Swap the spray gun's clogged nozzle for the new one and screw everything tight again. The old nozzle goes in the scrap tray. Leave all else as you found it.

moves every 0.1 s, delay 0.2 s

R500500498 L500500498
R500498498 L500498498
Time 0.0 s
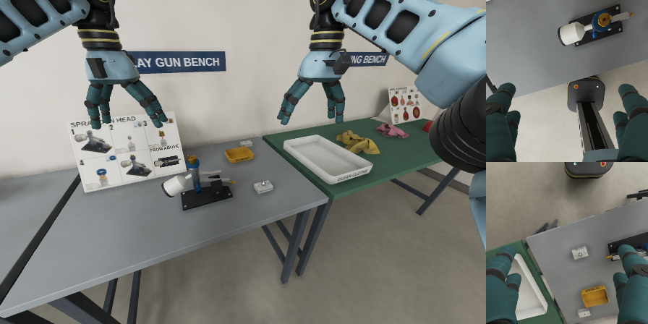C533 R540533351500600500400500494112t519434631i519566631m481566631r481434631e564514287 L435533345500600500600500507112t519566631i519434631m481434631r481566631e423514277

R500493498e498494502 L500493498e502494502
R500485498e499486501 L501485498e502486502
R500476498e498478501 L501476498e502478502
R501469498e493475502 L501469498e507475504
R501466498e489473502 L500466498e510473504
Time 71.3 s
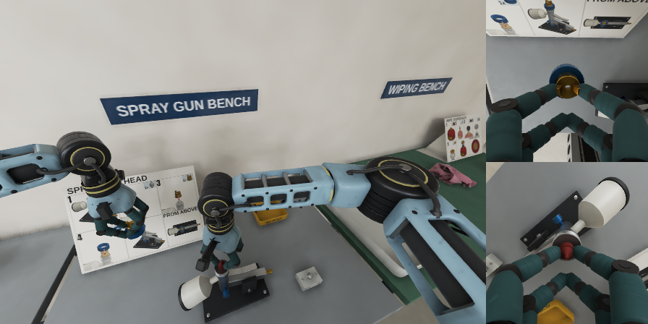C533 R487613309500600500406500534011t518486630i519513630m481503630r481494630e563551304 L427594317500600500595500532018t519518631i519484630m481496625r481505625e381537256

R507499495500543500500t500496500i500504500m500505500r500496500
R508499492500558500500t500493500i500506500m500513500r500489500e507492498
R508500490500569500500t500494501m500513500
R507500489500573500500t500500501i500502500r500492500
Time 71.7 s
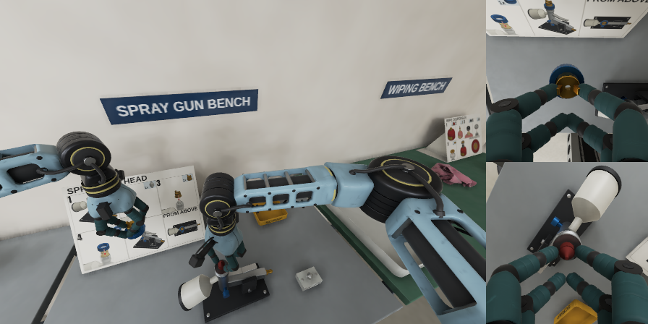C533 R488613308500600500422500562019t518482630i519517631m481508631r481490631e564550304 L427594317500600500595500532018t519518631i519484630m481496625r481505625e381537256

R505500488500575500500t500502501m500505500
R502499487500575500500
R499499487500575501500
R497500488500575501500
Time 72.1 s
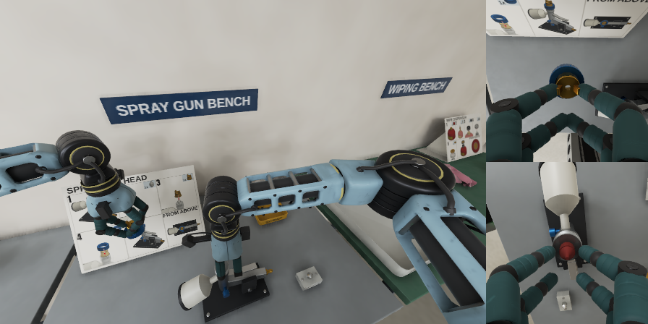C533 R490612305500600500493500600025t518480631i519521631m481519631r481481631e566547303 L427594317500600500595500532018t519518631i519484630m481496625r481505625e381537256

R495500489500575501500e492491499
R493500490500574500500
R491499492500574500500
R490499495500575500500 Li500544465
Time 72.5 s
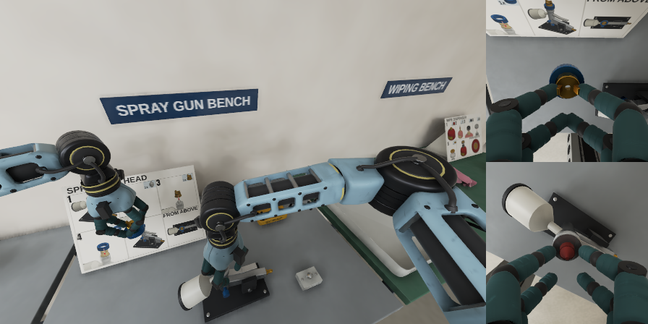C533 R489612301500600500571500570024t518480631i519521631m481520631r481480631e565545303 L427594317500600500595500532018t519518631i519484630m481496625r481505625e381537256

R490499497500575500500
R490500500500575501500
R490500503500575501500e488491498
R491499504500575501500e487489497
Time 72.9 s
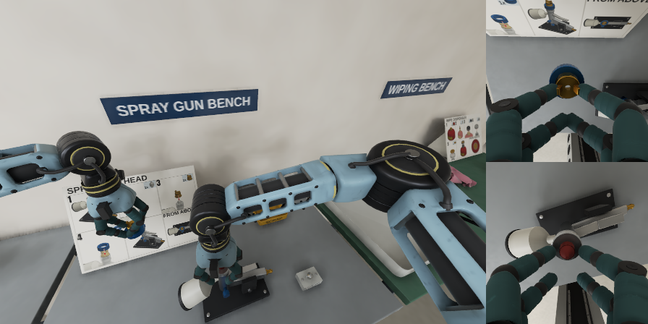C533 R485612300500600500600500492024t518480631i519521631m481520631r481480631e560542303 L427594317500600500595500532018t519518631i519484630m481496625r481505625e381537256

R492499506500575500500
R494499508500574500500
R496499510500574500500
R499499511501575500500
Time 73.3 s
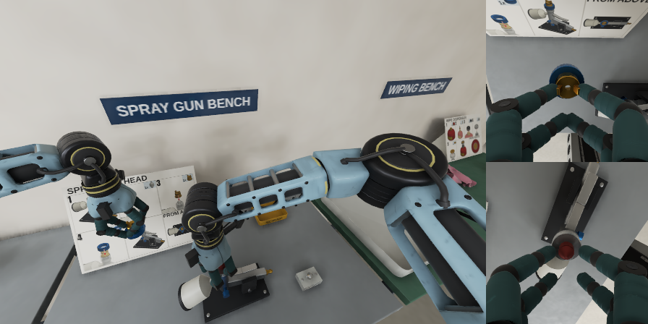C533 R482613302500600500559500419024t518480631i519521631m481520631r481480631e556539302 L427594317500600500595500532018t519518631i519484630m481496625r481505625e381537256

R502499511500575500500
R504500510500571500500
R503499507500551501500
hold
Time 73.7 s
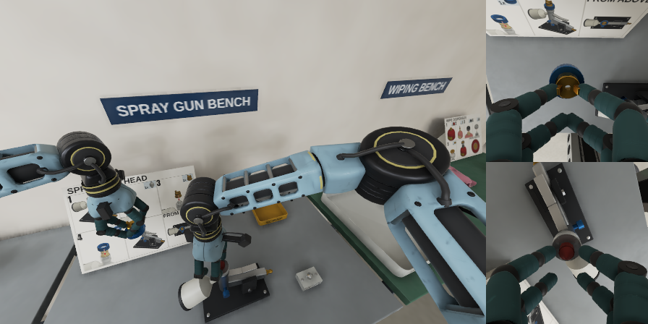C533 R481613305500600500488500401024t518480631i519521631m481520631r481480631e554536301 L427594317500600500595500532018t519518631i519484630m481496625r481505625e381537256

R502499500
hold
hold
hold
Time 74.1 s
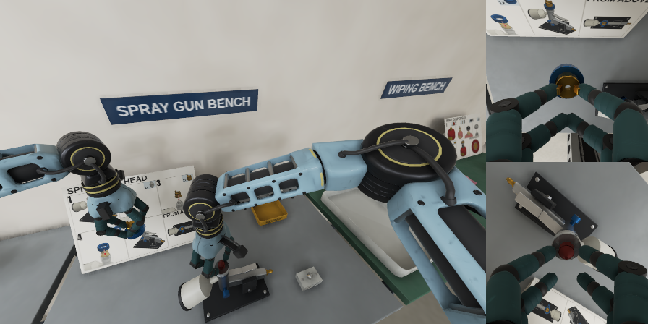C533 R481613307500600500446500416024t518480631i519521631m481520631r481480631e554535300 L427594317500600500595500532018t519518631i519484630m481496625r481505625e381537256

Rt500505500i500496500m500496500r500505500
Lt500467481i500544466
Rt500505500i500496500m500496500
Rt500501500i500496500m500496500r500505500
Ri500496500m500496500r500505500
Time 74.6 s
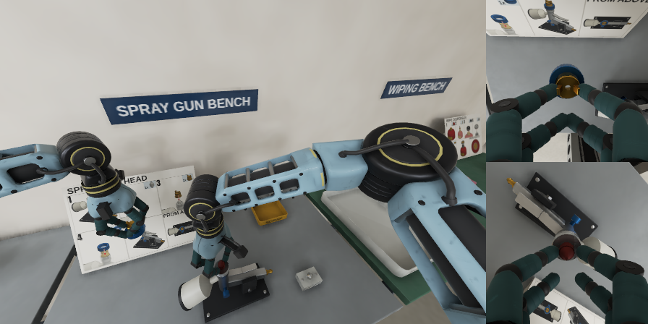C533 R482613307500600500446500416017t518484631i519518631m481517631r481484631e555535300 L427594317500600500595500532018t519518631i519484630m481496625r481505625e381537256

Ri500501500m500496500
Ri500501500m500496500r500505500
R501500499m500496500r500505500
Rm500496500r500505500
